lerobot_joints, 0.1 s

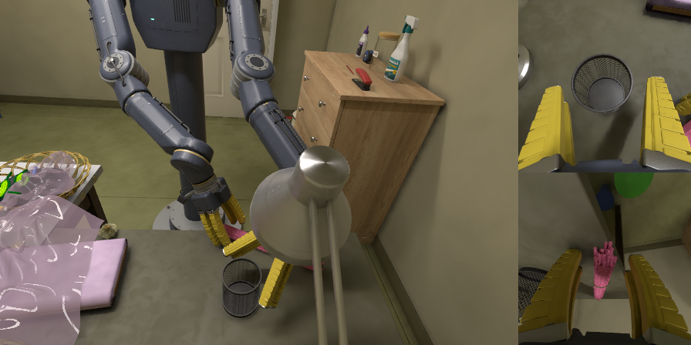R joints 57 -20 -78 30 80 -57 -8, 640 285 13, 16 43 -89, -94 34 -1, 69. L joints 67 5 103 30 -11 -87 -83, 814 339 69, 46 -57 -68, -78 -62 0, 110. Camera 1135 347 588, -81 0 -59, -5 100 7
{"right_j1.pos": 56.6, "right_j2.pos": -20.1, "right_j3.pos": -78.4, "right_j4.pos": 30.1, "right_j5.pos": 79.7, "right_j6.pos": -57.0, "right_j7.pos": -8.4, "right_grip.pos": 62, "left_j1.pos": 67.1, "left_j2.pos": 4.8, "left_j3.pos": 102.5, "left_j4.pos": 30.3, "left_j5.pos": -11.5, "left_j6.pos": -86.9, "left_j7.pos": -83.2, "left_grip.pos": 100}

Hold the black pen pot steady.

{"right_j1.pos": 56.4, "right_j2.pos": -20.1, "right_j3.pos": -78.0, "right_j4.pos": 29.8, "right_j5.pos": 80.0, "right_j6.pos": -56.6, "right_j7.pos": -9.2, "right_grip.pos": 26, "left_j1.pos": 67.1, "left_j2.pos": 4.9, "left_j3.pos": 102.5, "left_j4.pos": 30.1, "left_j5.pos": -11.5, "left_j6.pos": -86.8, "left_j7.pos": -83.2, "left_grip.pos": 67}
